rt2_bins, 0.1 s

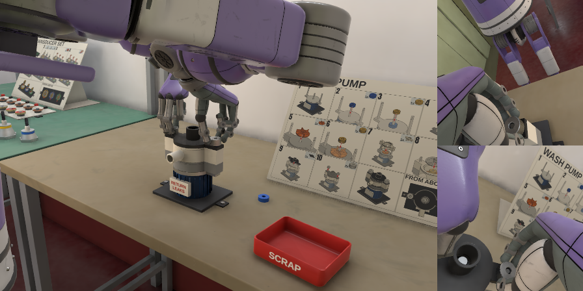R 469 -60 157, 1 0 -100, 96 -29 0, 21, tips 15 28 124, 24 63 126, 6 66 125, -10 40 66. L 469 64 156, 0 0 -100, 94 33 0, 22, tips 15 -27 124, 24 -62 126, 7 -64 125, -10 -41 65. Base. Camera -167 -525 416, 77 55 -33, 59 -81 3

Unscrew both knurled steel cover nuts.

0 128 128 128 128 128 153 244 129 132 127 128 126 127 128 126 127 128 128 127 128 128 128 128 128 154 246 128 126 127 128 129 128 128 129 128 128 128 127 128 128 128
